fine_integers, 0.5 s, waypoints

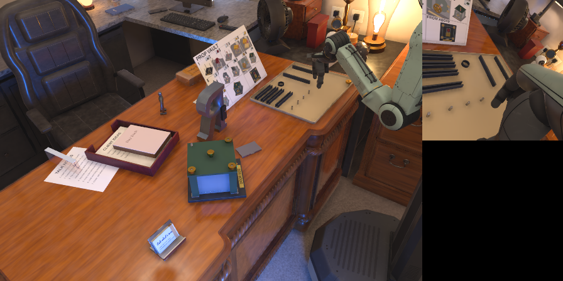R 417 -306 165, 1 1 -100, 40 -92 -1, 38, tips 20 16 149, 20 95 150, 8 53 89, -13 49 79. Base. Camera 243 1076 983, 36 -67 -65, -91 -41 -8
41671,-30626,16463,-30660,-6317,-125,3832,1985,1632,14886,1974,9499,15029,751,5250,8876,-1341,4879,7902,0,0,0

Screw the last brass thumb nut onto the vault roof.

36887,-42025,16137,-31377,-1993,-72,3186,1988,2036,14876,1964,8991,15017,802,5250,8957,-1342,4797,7947,13,0,-2
